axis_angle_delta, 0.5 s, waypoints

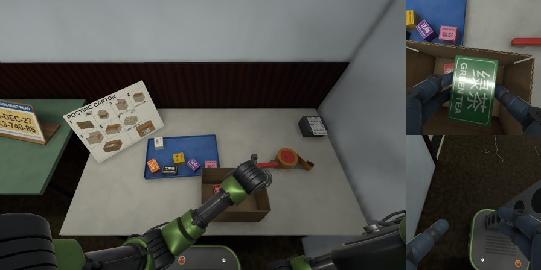R -37 -286 115, -59 2 -81, -19 97 15, 67, tips 0 -43 145, 12 41 146, -12 41 147. L 404 -174 220, 35 15 -92, 6 -99 -13, 45, tips 0 32 146, 12 -30 146, -12 -30 146. Base. Head 0 55. Camera 104 -3 959, 57 0 -82, 0 -100 0

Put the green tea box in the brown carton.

right position: 0.0 0.0 0.0; rotation: -0.25 -0.47 0.85 0.4; gripper: 6.8; thumb: 0.0 0.0 0.0; index: 0.0 0.0 0.0; middle: 0.0 0.0 0.0
left position: 0.1 0.0 -12.4; rotation: -0.08 0.37 -0.93 0.6; gripper: 3.1; thumb: 0.0 -1.0 -0.3; index: 0.0 0.8 -0.2; middle: 0.0 0.8 -0.2
base: -0.1 0.0 0.0
head: 0.1 0.0
